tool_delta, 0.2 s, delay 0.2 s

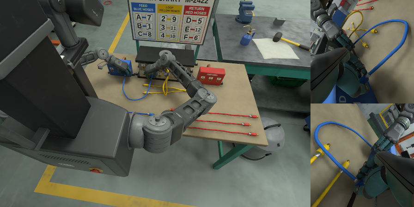R -31 778 792, 0 95 31, -100 -2 6, 17, tips 19 31 124, 26 62 126, 8 64 127, -10 43 56. L -225 774 820, 8 95 29, -97 2 23, 23, tips 16 -29 124, 25 -67 125, 6 -67 125, -10 -41 63. Base. Camera 1652, 0 82 58, 100 0 0

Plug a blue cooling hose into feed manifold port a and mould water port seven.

R503499491501500501512t497494500i498507499m499505499r500498509 L502501492500500499505t499504501i499498500m501499500r500501503 B500500500
